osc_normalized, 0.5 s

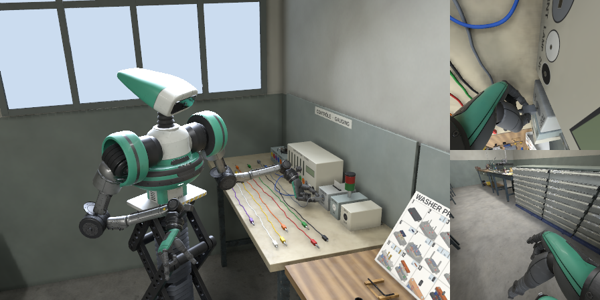R 276 -197 91, 60 0 -80, -1 -100 -1, 72, tips 15 -12 123, 15 106 124, 6 43 74, -10 40 66, -22 39 60. L 298 648 53, 100 2 -7, 7 14 99, 3, tips 11 -34 123, 15 -60 126, 7 -45 62, -10 -43 56, -22 -41 51. Base. Camera 1170 -859 850, -67 68 -30, 72 69 -5

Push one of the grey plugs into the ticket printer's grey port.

[0.000, 0.000, 0.000, 0.000, 0.000, 0.000, -0.49, 0.000, 0.000, 0.000, 0.000, 0.000, 0.000, 0.000, 0.000, 0.000, 0.000, 0.000, 0.000, 0.000, 0.000, 0.000, 0.022, 0.027, 0.018, -0.057, 0.066, 0.007, 1.00, 0.001, -0.033, -0.022, 0.012, 0.026, -0.023, 0.000, 0.000, 0.000, 0.000, 0.000, 0.000, 0.000, 0.000, 0.000, 0.000, 0.000, 0.000]
